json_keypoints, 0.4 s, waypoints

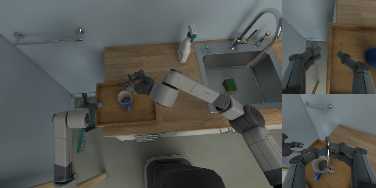R 610 264 1147, 62 56 -55, 63 -77 -9, 1, tips 0 -11 130, 12 8 131, -12 7 131. L 565 488 982, 59 0 -81, 0 -100 0, 42, tips 0 30 146, 12 -28 147, -12 -29 147. Camera 269 229 1816, 36 -1 -93, -7 -100 -1
{"right": {"points": [535.6, 196.9, 1213.1, 603.2, 272.7, 1148.2, 616.6, 256.1, 1146.4], "thumb": [0.0, -11.3, 130.4], "index": [11.5, 7.7, 130.7], "middle": [-11.5, 6.7, 130.6]}, "left": {"points": [494.6, 488.0, 1079.1, 565.1, 456.8, 982.0, 565.0, 518.5, 981.7], "thumb": [0.0, 30.2, 145.6], "index": [11.5, -28.4, 146.8], "middle": [-11.5, -28.7, 146.8]}}

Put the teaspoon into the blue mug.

{"right": {"points": [515.3, 256.2, 1194.6, 580.2, 341.6, 1139.9, 595.1, 327.9, 1139.9], "thumb": [0.0, -6.6, 127.2], "index": [11.5, 4.8, 129.1], "middle": [-11.5, 5.1, 129.7]}, "left": {"points": [494.7, 488.1, 1079.3, 565.2, 456.8, 982.3, 565.1, 518.6, 981.9], "thumb": [0.0, 30.1, 145.7], "index": [11.5, -28.8, 146.9], "middle": [-11.5, -29.1, 146.9]}}
